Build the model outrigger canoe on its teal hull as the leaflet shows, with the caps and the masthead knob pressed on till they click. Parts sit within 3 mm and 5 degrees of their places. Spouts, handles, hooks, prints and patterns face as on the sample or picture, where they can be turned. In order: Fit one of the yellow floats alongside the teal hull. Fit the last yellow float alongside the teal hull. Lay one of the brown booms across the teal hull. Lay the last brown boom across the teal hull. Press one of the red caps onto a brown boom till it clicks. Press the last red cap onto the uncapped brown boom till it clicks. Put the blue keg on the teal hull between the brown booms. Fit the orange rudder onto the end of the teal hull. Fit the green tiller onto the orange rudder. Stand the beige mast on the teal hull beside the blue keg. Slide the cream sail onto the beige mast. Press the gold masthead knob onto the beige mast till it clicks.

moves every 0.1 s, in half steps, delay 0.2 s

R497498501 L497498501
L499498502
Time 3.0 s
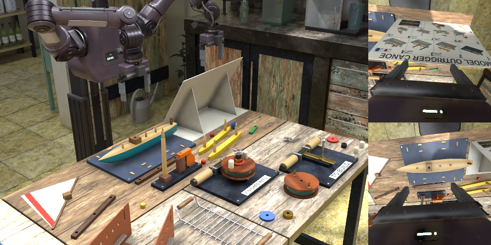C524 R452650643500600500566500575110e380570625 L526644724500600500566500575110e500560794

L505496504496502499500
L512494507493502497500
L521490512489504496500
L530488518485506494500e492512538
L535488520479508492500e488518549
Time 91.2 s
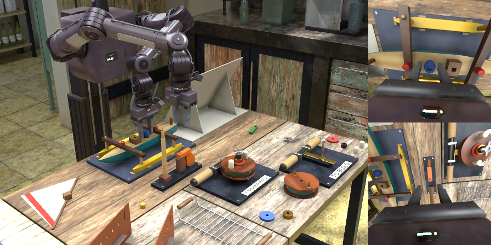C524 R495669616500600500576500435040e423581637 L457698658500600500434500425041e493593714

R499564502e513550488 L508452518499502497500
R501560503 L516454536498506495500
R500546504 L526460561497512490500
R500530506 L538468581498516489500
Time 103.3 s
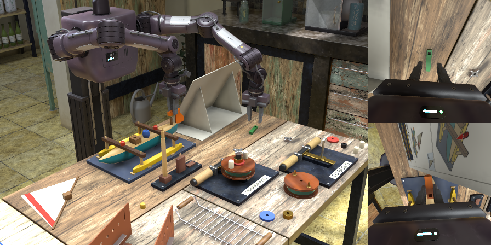C524 R484688689500600499576500435016e433591643 L572706703500600500588500453038e522609753

hold
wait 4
R497502501
R497506501
R497510501500498500500
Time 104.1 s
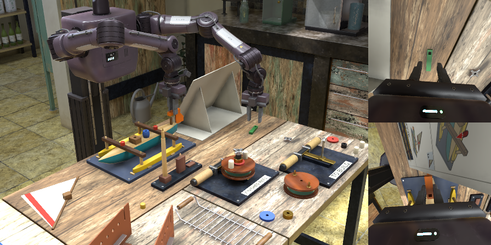C524 R484689689500600499576500435016e433591643 L572706703500600500588500453038e522609754

R498510499
R498510499
R498510499
R497510501
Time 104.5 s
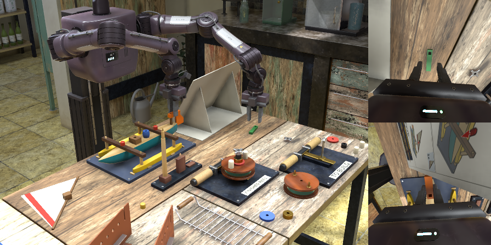C524 R484691689500600499576500435016e434592644 L572706703500600500588500453038e522609754

R496510499
R496510499
R496510499
R496510499
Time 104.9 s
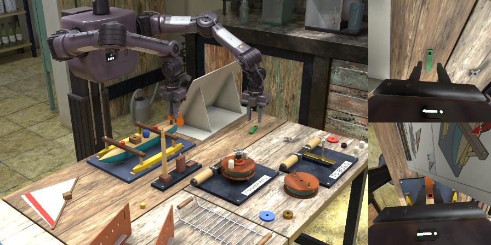C524 R484694689500600500576500435016e434594644 L572706703500600500588500453038e522609754

R496510499
R496510499
R496510499
R496510499
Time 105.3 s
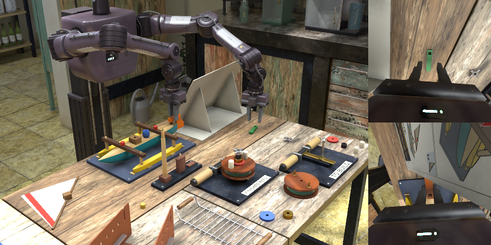C524 R484696689500600500576500435016e435595644 L572706703500600500588500453038e522609754

R496512499
R496512499
R496510499
R496508499
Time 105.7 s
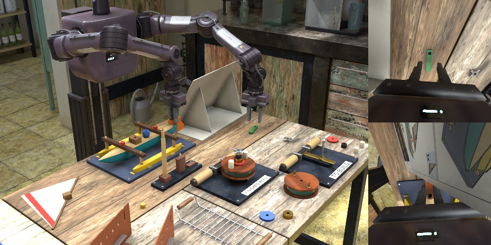C524 R484699689500600500576500435016e435597644 L572706703500600500588500453038e522609754

hold
hold
R496502499500500500515
hold
R496500499
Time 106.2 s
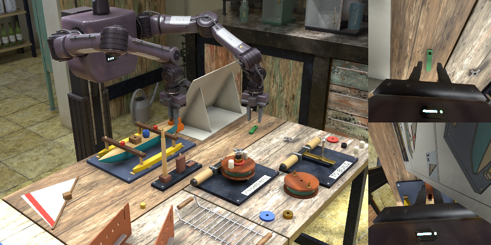C524 R484699689500600500576500435016e436597644 L572706703500600500588500453038e522609754

R497498501
hold
hold
hold
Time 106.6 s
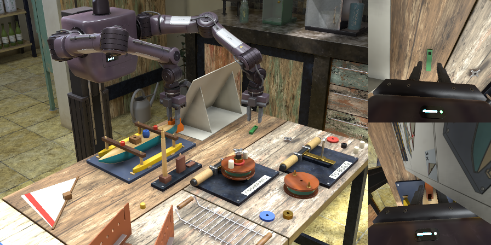C524 R484700689500600499576500435031e436597644 L572706703500600501588500453038e522609754

hold
hold
L496504500500498500500
L497512503
L496524505
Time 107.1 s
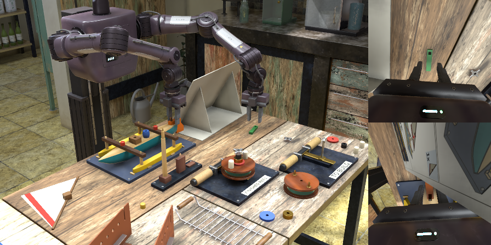C524 R484700689500600499576500435031e436597644 L572706703500600500589500454038e522609754

L496532505
L495534502
L497530501498498499500
L496520500
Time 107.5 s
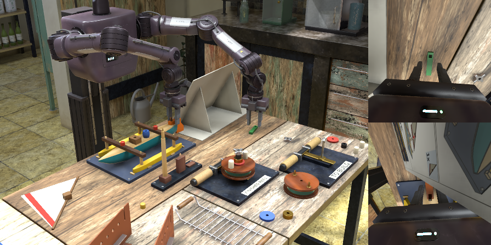C524 R484700689500600499576500435031e436597644 L572712704500600501589500454038e522612753

L497510503500500500500
hold
L496500500
hold
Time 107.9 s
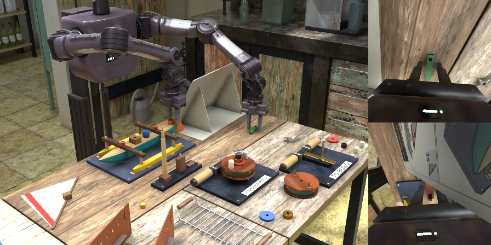C524 R484700689500600499576500435031e436597644 L572717704500600500589500455038e522615752

L496498500500500500462
hold
hold
hold
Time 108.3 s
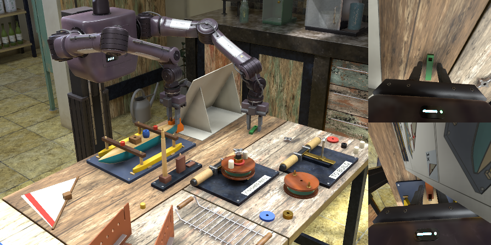C524 R484700689500600499576500435031e436597644 L572717704500600500589500455038e522616752

hold
hold
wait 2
R497490501 L496490500
R498482499500500500507 L496480500
